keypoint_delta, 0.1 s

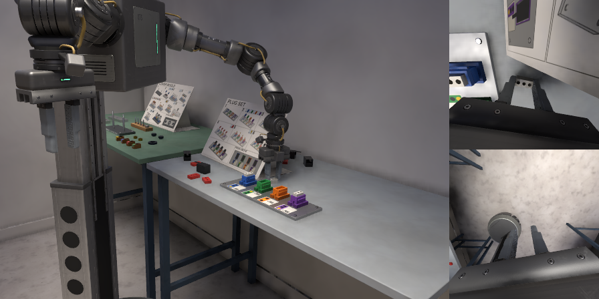R -268 161 622, 0 100 1, -58 0 -81, 28. L 196 481 1390, 0 100 1, 91 0 41, 34. Base. Camera 503, 1 26 97, 100 -2 0

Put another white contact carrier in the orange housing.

R500500500 L500494499469500486530500514 B500500500
